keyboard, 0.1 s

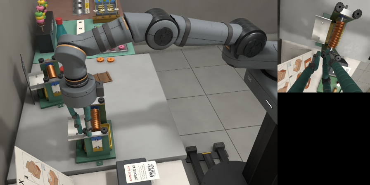R -173 672 623, 0 100 0, 36 0 93, 22. Base. Camera 821, 0 64 77, 100 0 0

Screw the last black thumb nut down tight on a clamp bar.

> f1 x3
